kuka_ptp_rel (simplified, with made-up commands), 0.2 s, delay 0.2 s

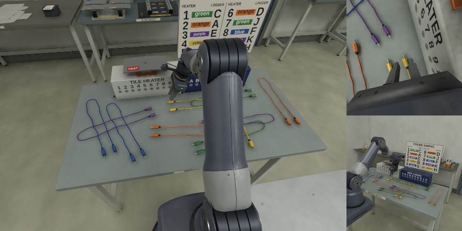R joints 2 51 64 23 64 -103, 632 69 58, 6 34 -94, 100 0 7, 26. Torso joints 447. Base. Head -9 50. Camera 17 161 648, 63 -11 -77, -15 -99 1

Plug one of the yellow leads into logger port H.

PTP_REL {A1 -0.02, A2 1.07, A3 0.16, A4 0.27, A5 -1.14, A6 -0.55}
